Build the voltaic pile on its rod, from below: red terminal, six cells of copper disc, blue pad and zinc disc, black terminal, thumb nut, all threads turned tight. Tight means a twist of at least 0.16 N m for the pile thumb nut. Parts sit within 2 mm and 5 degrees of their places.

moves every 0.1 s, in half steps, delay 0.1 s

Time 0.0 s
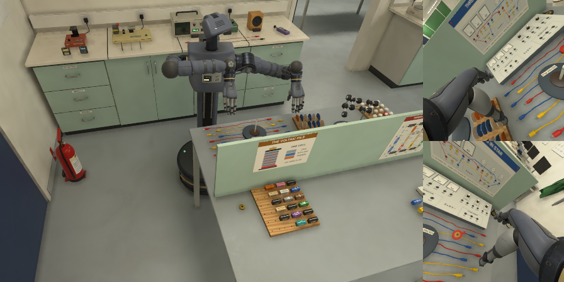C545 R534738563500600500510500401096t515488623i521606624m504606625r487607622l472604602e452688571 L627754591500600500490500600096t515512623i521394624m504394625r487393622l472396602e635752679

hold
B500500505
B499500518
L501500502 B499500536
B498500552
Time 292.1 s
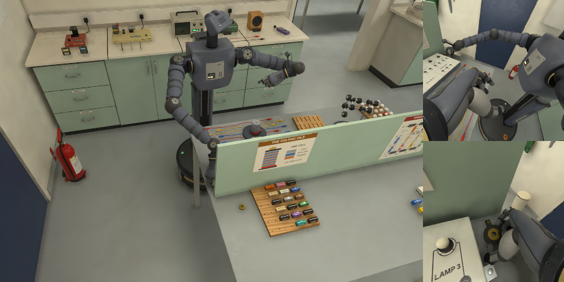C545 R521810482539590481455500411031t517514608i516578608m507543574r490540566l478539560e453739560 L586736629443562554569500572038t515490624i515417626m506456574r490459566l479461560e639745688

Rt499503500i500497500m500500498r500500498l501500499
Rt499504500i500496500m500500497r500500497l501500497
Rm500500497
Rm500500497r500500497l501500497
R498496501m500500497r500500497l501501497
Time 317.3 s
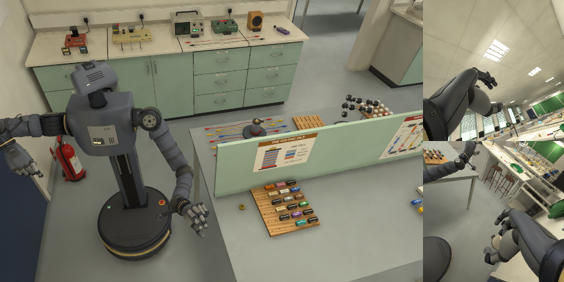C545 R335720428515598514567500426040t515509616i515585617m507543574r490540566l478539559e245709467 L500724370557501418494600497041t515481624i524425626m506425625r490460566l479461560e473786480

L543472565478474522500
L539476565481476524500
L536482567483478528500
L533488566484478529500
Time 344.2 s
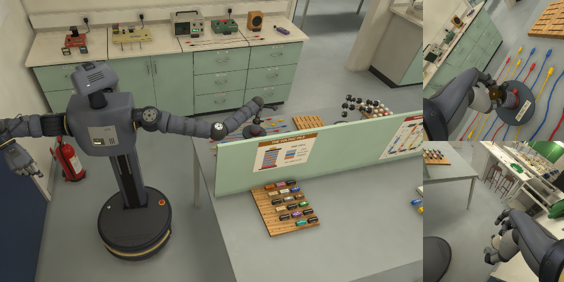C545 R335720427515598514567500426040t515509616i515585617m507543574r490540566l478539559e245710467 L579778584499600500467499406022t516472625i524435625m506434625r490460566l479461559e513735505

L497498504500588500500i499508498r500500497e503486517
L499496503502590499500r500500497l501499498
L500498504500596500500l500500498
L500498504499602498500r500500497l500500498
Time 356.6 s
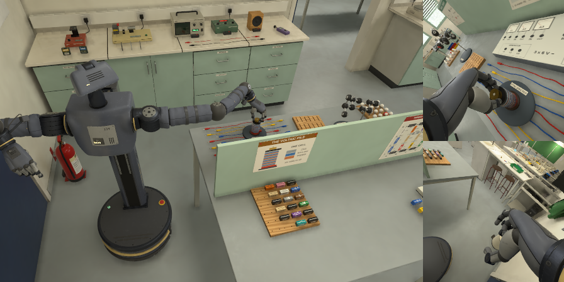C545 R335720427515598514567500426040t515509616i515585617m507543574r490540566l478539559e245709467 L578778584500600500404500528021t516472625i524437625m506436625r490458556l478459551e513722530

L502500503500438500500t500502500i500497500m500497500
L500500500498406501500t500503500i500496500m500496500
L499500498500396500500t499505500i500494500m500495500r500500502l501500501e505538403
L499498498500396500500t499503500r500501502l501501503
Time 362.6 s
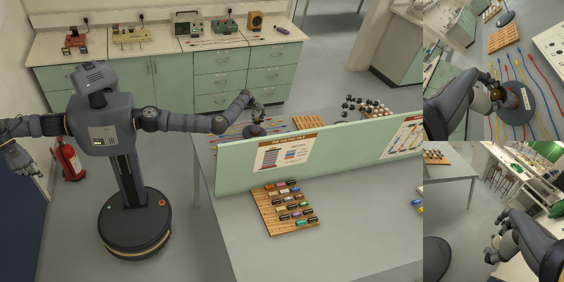C545 R335720427515598514567500426040t515509616i515585617m507543574r490540566l478539559e245710467 L578778585500600499417500444032t516477624i524431625m506430625r490460559l478460554e514728508

L502500499501414502500
L502500499501414502500t499496500i500504500m501503500r500499505l500500504
L502502499501414502500t499495500m501504500
L500502500501414502500m500504500
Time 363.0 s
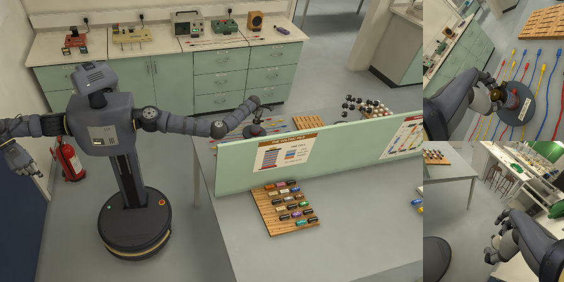C545 R335720427515598514567500426040t515509616i515585617m507543574r490540566l478539559e245710467 L578778585501600499467500406032t516477624i524430625m506430625r490460563l479461558e514731504

L499498503501434502500t500496500i500505500m500504500
L499496503500468500500t500499500i499500500m500499500
L498498501500514500500t501494498i499502499m500502499r500500499l500500499
L499500498500556500500t503486496i499504498m500504498r500500497l501500497
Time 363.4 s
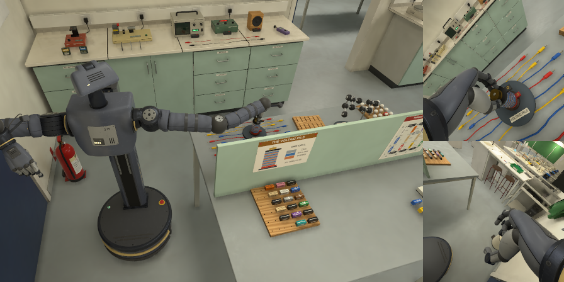C545 R335720428515598514567500426040t515509616i515585617m507543574r490540566l478539559e245710467 L579778585500600500511500401025t514474625i524435625m506434625r490459566l479461560e514730514

L499498498500580500500t502482495i499507498m500507498
L500498500500584500500i499508498r500500497
L501498502502584499500t500485496i499509498m500507498r500500497l501500497
L499498503502584499500
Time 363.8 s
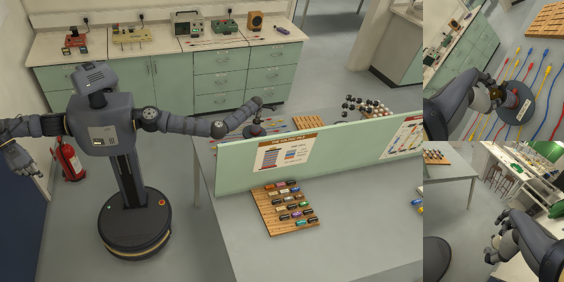C545 R335720427515598514567500426040t515509616i515585617m507543574r490540566l478539559e245710467 L578779585499600499463499407022t516471624i523434625m506434625r490460563l479461557e514731504

L499498503500584500500r500500497
L501498502500588500500r499500497l500500498
L501498502500596500500
L501498502500604500500r500499497l500499498
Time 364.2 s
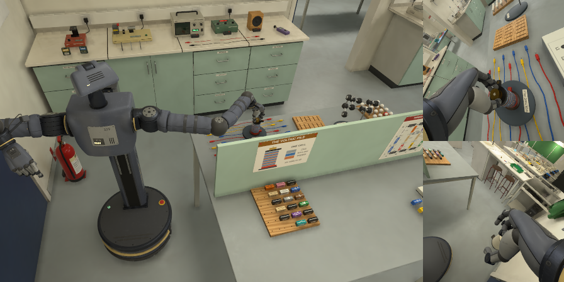C545 R335720427515598514567500426040t515509616i515585617m507543574r490540566l478539559e245709467 L578778585499600500416500446022t515472624i523435625m506435625r490460560l480461554e514727508

L500498500499608498500
L498498501499598498500
L498498501497560499500r499499499l500499499
L500496500498522501500
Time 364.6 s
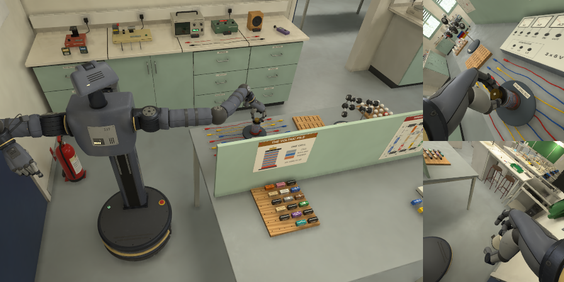C545 R335720428515598514567500426040t515509616i515585617m507543574r490540566l478539559e245710467 L578778585500600501402500517022t516472624i523435625m506436625r491459557l479460552e513724526

hold
L500498500t499484495m500504498r500499499l500499499
Lt499488497i499505499m500503499
Lt500497500i500502500m500501500l501500500
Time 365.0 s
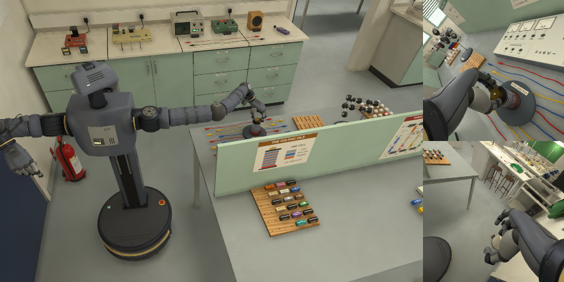C545 R335720427515598514567500426040t515509616i515585617m507543574r490540566l478539559e245710467 L578778585500600500404500527022t516472624i524435625m506436624r490458557l478459551e512723530

L500498500500490500500t500501500i500499500m500499500r500501501l500501501
L500498500500452500500t500502500i500498500m500498500
L499500498499416503500t500503500i500497500m500496500
L500500496499398503500t500504500i500496500m500495500
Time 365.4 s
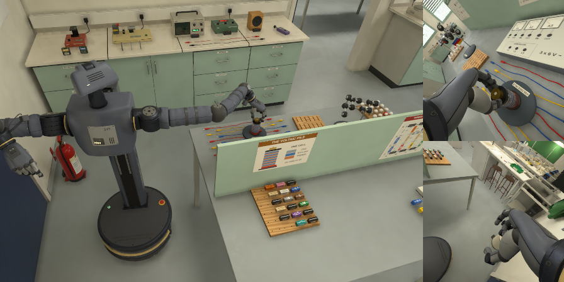C545 R335720428515598513567500426040t515509616i515585617m507543574r490540566l478539559e245709467 L578778585501600500401501512025t516474625i524433625m507435625r490459557l478459552e513724525

L500500496501396502500m500497500e500524410
L499500498502402499500m500498500r500500502l501500502
L498502501501410502500t499501500i500499500r500501504l501502503e496514452
L500500500501414502500t499500500m500498501l501501505
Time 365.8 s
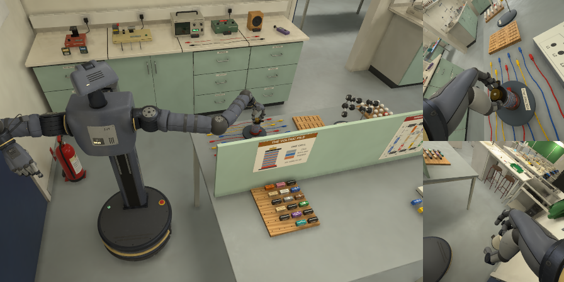C545 R335720427515598514567500426040t515509616i515585617m507543574r490540566l478539559e245709467 L578778585500600500418500443033t516478625i524430626m507430625r490459558l478460552e514728507

L502500499501416502500r500502503
L502500499501418502500t500495500i500505500m500503501r500500505l500500505
L502502499501416502500t500494500m500505500l500500503
L501502502500412500500t500494500i500506500m500506500
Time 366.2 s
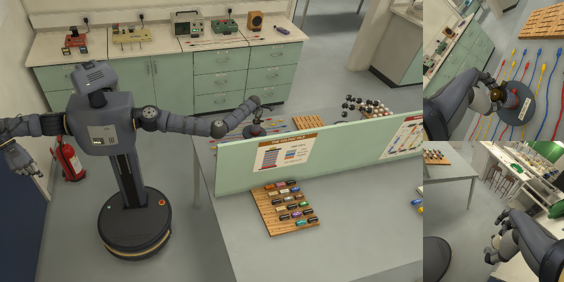C545 R335720427515598514567500426040t515509616i515585617m507543574r490540566l478539559e245709467 L578778585500600499467499406033t515477625i524430626m507429626r490461563l479461558e514730504

L499498503502432499500t500495500i500506500m500506500
L499496503502468499500t500500499i500506500m500501500r500500501
L498500501498514501500
L499500498498558501500t501491498i499503499m500504498r500500499
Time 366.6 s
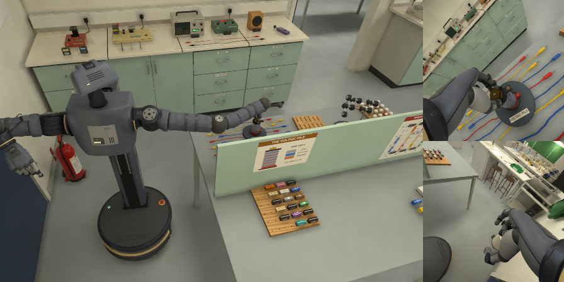C545 R335720428515598514567500426040t515509616i515585617m507543574r490540566l478539559e245709467 L579778585500600501512501401024t515474625i524437626m507435626r490460566l479461559e514729513

L498498497500582500500t501483496i499505498m499508497r500500497l501500497
L499498498502586499500t501479495i498507497m499509497
L498498501502584499500t500481495i499509497r500500497
L498496501500584500500i499510497m500509497r500500497l501500497
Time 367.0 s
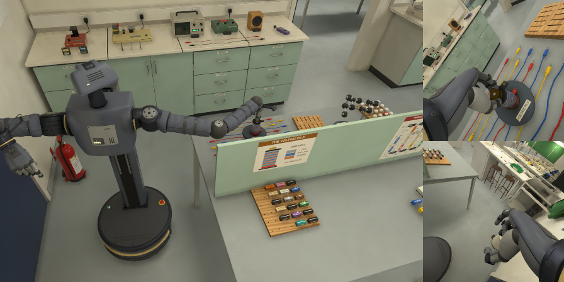C545 R335720427515598514567500426040t515509616i515585617m507543574r490540566l478539559e245709467 L579779585500600499463499407021t516472624i524436626m506435625r490460564l479461557e514730504

L499498503500584500500t499483495
L499498503502588499500m500510496r500500497
L499498503501596497500i498509497m500509496r500500497l500500498
L499498503499604498500
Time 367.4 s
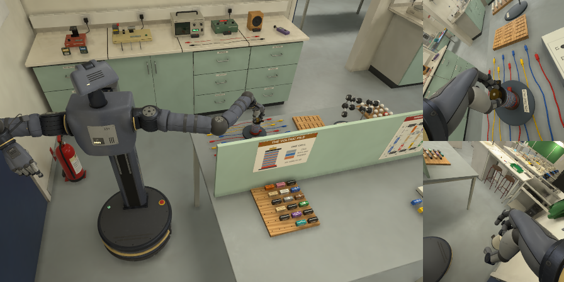C545 R335720428515598514567500426040t515509616i515585617m507543574r490540566l478539559e245709467 L578779584499600500416499446021t516472624i525437626m506436626r490460560l480461555e514726508

L499498503499608498500
L499498503499598498500t499482495r500499498l500499498
L499496503499560498500
L499496503499522498500
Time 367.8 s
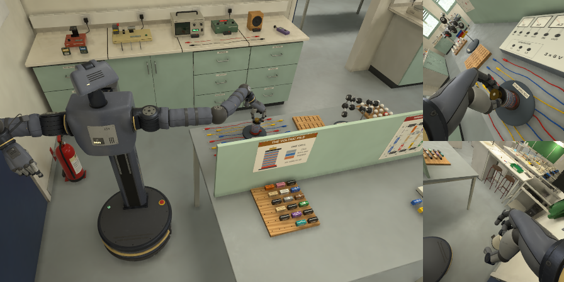C545 R335720428515598514567500426040t515509616i515585617m507543574r490540566l478539559e245709467 L578779584499600500402499517021t516473624i524437625m507436625r491460558l479461553e513723526

Lr499499499l500499499
hold
Lt499487497i499506498m499506498
Lt500496499i500502499m500502499r501500500
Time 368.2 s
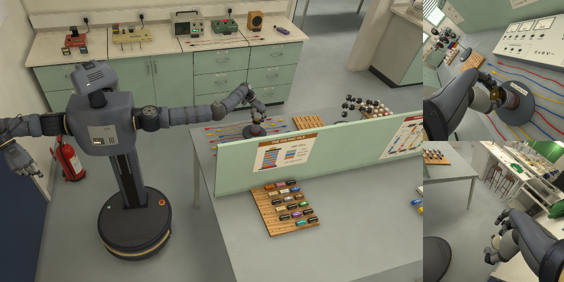C545 R335720427515598514567500426040t515509616i515585617m507543574r490540566l478539559e245709467 L578779584499600500404499527021t516473625i524437625m507436625r490459556l478459551e513723530

Lt500501500i500499500m500499500l500501501
Lt500502500i500498500m500498500
L499498503500490500500t500503500i500497500m500497500
L501500502500452500500t500504500i500495500m500496500r500501501
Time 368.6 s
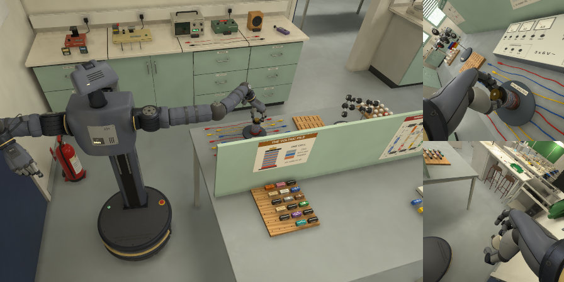C545 R335720428515598514567500426040t515509616i515585617m507543574r490540566l478539559e245709467 L578778585500600500403500526026t516475625i524435626m506434625r491459557l478460552e512722530

L502500499500414500500t499504500i499493500m500495500r499501502l501501504
L500500496500398500500t499502500i499494500r499501506l501501503
L500498496502396499500i499497500r499500505l500499504
L500498500502402499500i500501500r500500503l500500504
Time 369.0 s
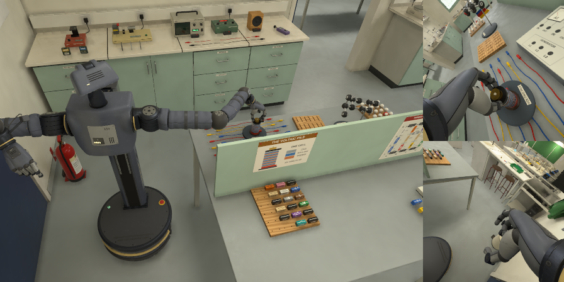C545 R335720427515598514567500426040t515509616i515585617m507543574r490540566l478539559e245709467 L578778585500600499406500466035t515479625i524428626m506429626r490460560l479461555e514724515

L501500502501410502500t500499500i500501500r500500502
L501500502501416502500r500500502l501501503
L502500499503418501500r500500502
L501500497503416501500t500495500i500505500m500505500r500500503l500500501
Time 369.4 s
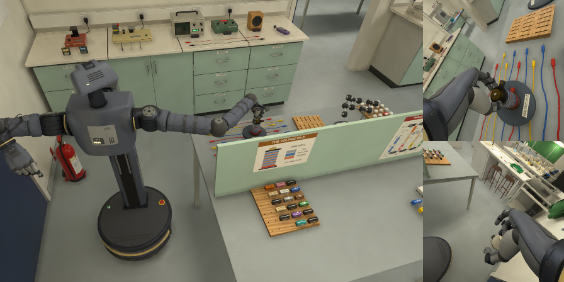C545 R335720428515598513567500426040t515509616i515585617m507543574r490540566l478539559e245709467 L578778585500600499446500416034t515478625i524429626m506428626r490460564l479461559e514727504

L501502497500414500500t500494500i500506500
L500502500500414500500t500494500i500506500m500506500
L499498503500434500500t500494500i500506500m500506500
L499496503500468500500t500499500i500501500m500501500
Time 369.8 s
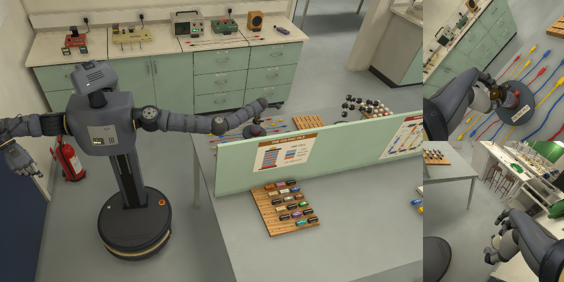C545 R335720427515598514567500426040t515509616i515585617m507543574r490540566l478539559e245709467 L578779585500600500504500400025t515473625i524434626m507433626r490460566l478461559e514729509

Lt501489497i499504499m500505498r500499499l501500499
Lt503479493i499508497m499508496r500500497l501500497
L500500500500522500500t503473490i498511496m499511495
L500500500498558501500t503476491i498512496m499512495r500500497
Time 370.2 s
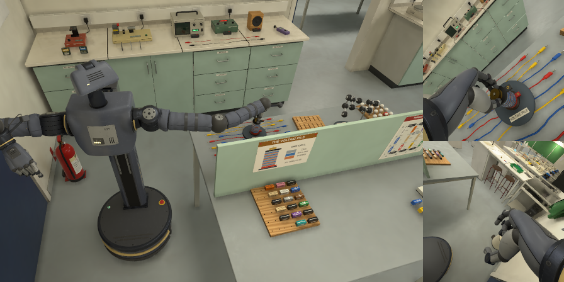C545 R335720427515598514567500426040t515509616i515585617m507543574r490540566l478539559e245709467 L579778585500600500510500401021t515471624i524436625m506434626r490460564l479461558e514728514

L498498501500580500500t503475491i498512496m500513495r500500497l501500497
L498498501502584499500t501476491r500500497
L498496501502584499500r500500497
L499498503502584499500r500500497l500500498
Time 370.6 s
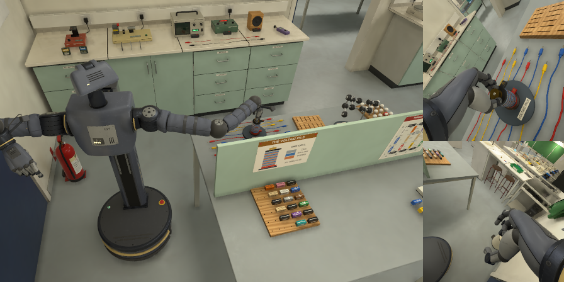C545 R335720427515598514567500426040t515509616i515585617m507543574r490540566l478539559e245709467 L578779585500600499456499410020t517471624i524436625m506435625r491460561l480461555e514728504

L499498503502586499500
L499496503500584500500
L501496502500558500500t499475492m500511496r499499498l500499499
hold
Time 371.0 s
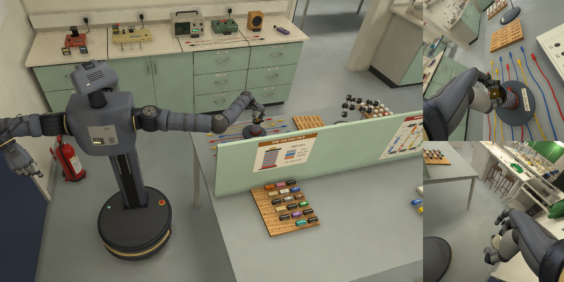C545 R335720427515598514567500426040t515509616i515585617m507543574r490540566l478539559e245709467 L578779585500600500413500451020t518471624i524437625m506436625r491460558l479461553e514724508

L501496502500506500500
Lt498475491i499510497r500499499l500499499
hold
L499498503500502500500
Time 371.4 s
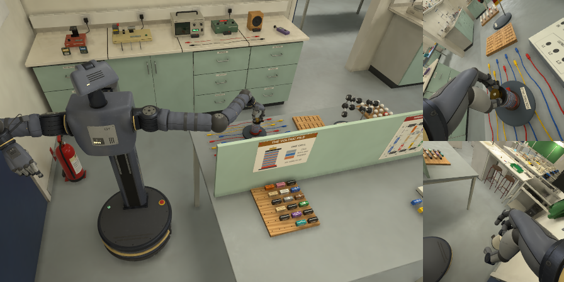C545 R335720427515598514567500426040t515509616i515585617m507543574r490540566l478539559e245709467 L578778585500600500410500456020t517472625i524437625m507436625r490459557l478459552e514724510

L498498501500536500500r500498499l500499499
L501498502500580500500
L501498502500606500500
L499498503500610500500
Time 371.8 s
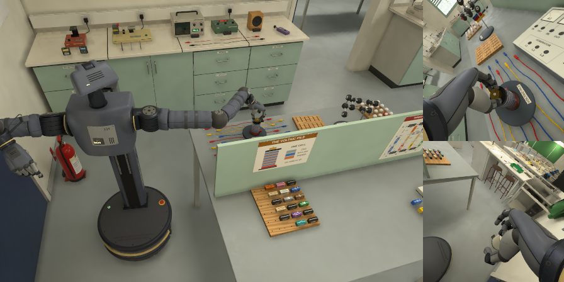C545 R335720427515598514567500426040t515509616i515585617m507543574r490540566l478539559e245709467 L578778585500600500400500491020t516472625i524437625m507435626r490457556l478458551e514723516

L499498503498576501500
L499498503498532501500
L500498500500508500500
hold
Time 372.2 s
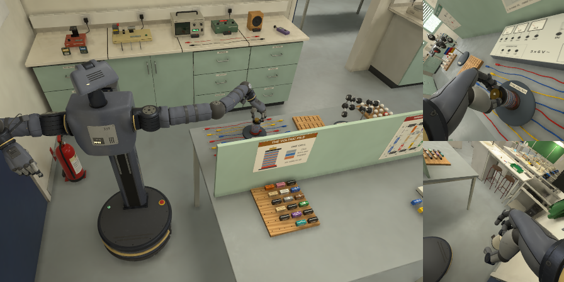C545 R335720428515598514567500426040t515509616i515585617m507543574r490540566l478539559e245709467 L578778585500600500406500535020t517471625i525437625m507435626r490457556l478458551e512723533

hold
L501498502t498478493i498509498m499510496
Lt499491498i499504499m500504499
Lt500501500i500499500m500499500
L501500502500492500500t500502500i500498500m500498500
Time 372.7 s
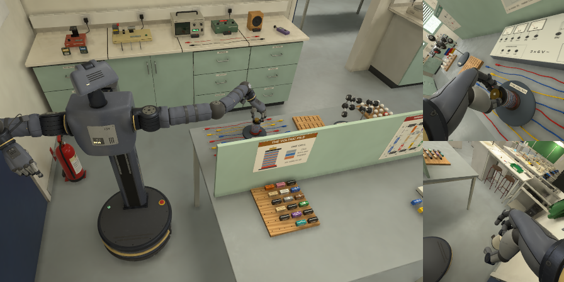C545 R335720427515598514567500426040t515509616i515585617m507543574r490540566l478539559e245709467 L578778585501600500406500535021t517472625i525437626m506435626r490457556l478458551e512723533

L501502502499454503500t500503500i500497500m500497500
L500502500499414503500t499503500i500496500m500496500
L500500496501394502500t499505499i499495499m500495499r500500503l500501503e512510387
L500500496500392500500t499503500m500495500r500501504
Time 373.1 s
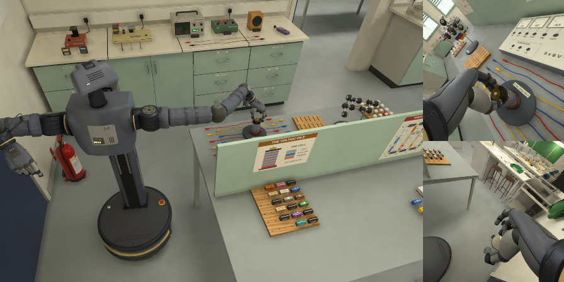C545 R335720428515598513567500426040t515509616i515585617m507543574r490540566l478539559e245709467 L578779585500600500400500503028t517475625i525433626m507432626r490457556l478458551e514723523

L499500498500400500500t499502500i499497500m500498500r500502507l501502506
L500500500501408502500t499500500l500501504
L500500500501414502500r500500504l500500503
L502500499501416502500r500500502l500500502
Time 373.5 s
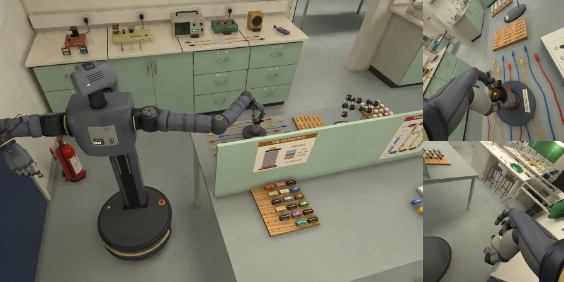C545 R335720427515598514567500426040t515509616i515585617m507543574r490540566l478539559e245709467 L578779585500600499424500435035t516478625i524428625m507428626r490459562l478460556e514725506

L501502497501418502500r500500502
L501502497501416502500
L500502500501412502500l501500501
L499500503500422500500r500501501
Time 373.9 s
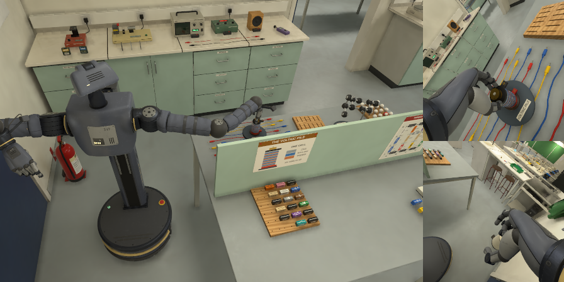C545 R335720427515598514567500426040t515509616i515585617m507543574r490540566l478539559e245709467 L578779584500600500476500403035t516478624i524429625m507428626r490459565l478460558e514728505

L499498503500454500500
L501498502500484500500m499500500l500501501
hold
Lt499495500i500505500m500506500
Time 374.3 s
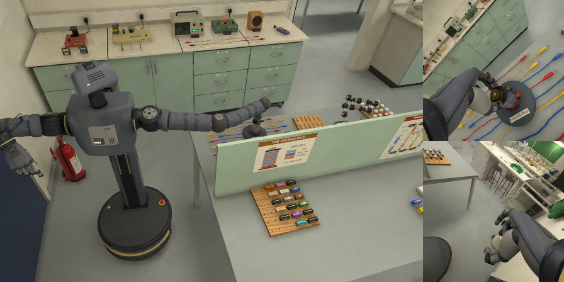C545 R335720428515598514567500426040t515509616i515585617m507543574r490540566l478539559e245709467 L578779585500600500512500401035t516478624i524429625m507428626r490460566l479460559e514728514

hold
Lt500495500i500505500m500506500
Lt500500499i500505500m500506500
Li500505500m500506500
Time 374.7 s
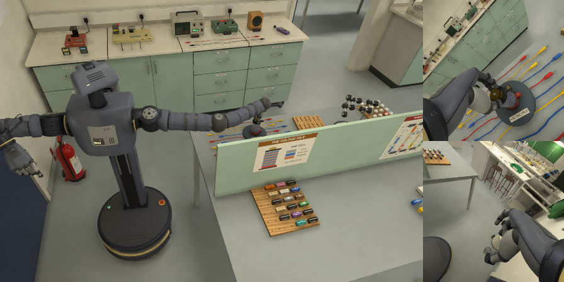C545 R335720428515598514567500426040t515509616i515585617m507543574r490540566l478539559e245709467 L578779585500600500512500401026t515475625i524433625m506434626r490460566l479461559e514728514

Li500505500m500501500
Lt500496500i500501500m500503499
Lt502482496i499506498m499508496r500499498l500499498
Lt503473492i498511496m499513494r500500497l501500497
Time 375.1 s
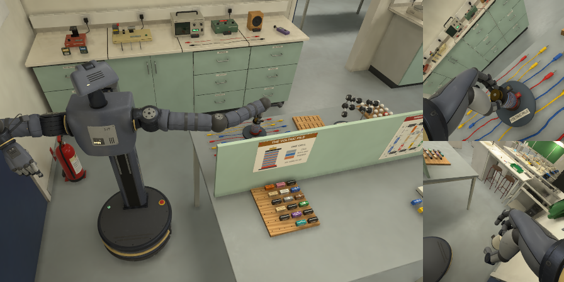C545 R335720428515598514567500426040t515509616i515585617m507543574r490540566l478539559e245709467 L578778585500600500512500401025t515476624i524437626m506436626r490460566l479461559e514728514

Ll501499497
Li498513496m500514494r500500497l501499497
Lr500500497
Lt503475492l500500498
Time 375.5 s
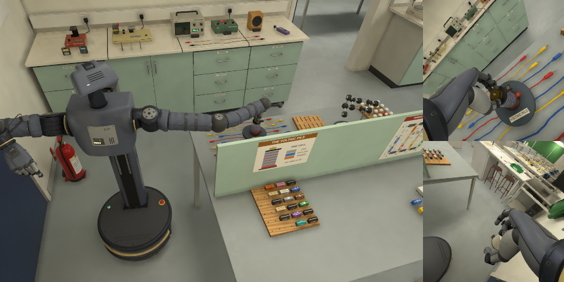C545 R335720428515598514567500426040t515509616i515585617m507543574r490540566l478539559e245709467 L578779585500600500512500401021t514473624i524437625m506437625r490460563l479460556e514728514

Li498513495r500500497l500500498
Lt504473491l500500498
Lt504472490i498514495m499514494r500499497l500499498
Lt505469488i497515494m499516493l500499498
L500500500500504500500t505466486i497517494m499517492
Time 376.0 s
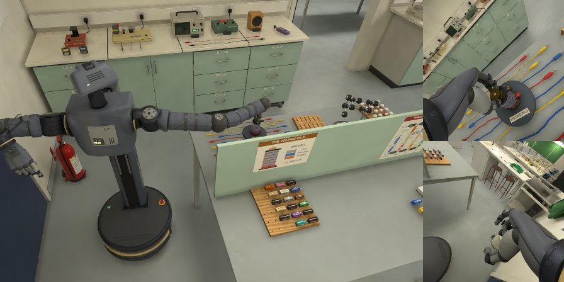C545 R335720428515598514567500426040t515509616i515585617m507543574r490540566l478539559e245709467 L578779585500600500512500401021t514473624i524437625m506437625r491459558l479459553e514728514

L500500500500518500500r499499499
L500500500500530500500m499517492r499499499l500499499
L502500499500534500500i497517493
L502500499500534500500
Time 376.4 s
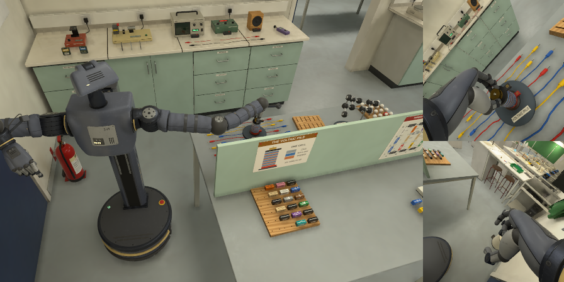C545 R335720428515598514567500426040t515509616i515585617m507543574r490540566l478539559e245709467 L578779585500600500497500400020t515472624i524437625m506438625r490458557l478458551e514729510

L502500499500536500500r500499499
L500500500500536500500
L500500500502534499500
L500500500502534499500
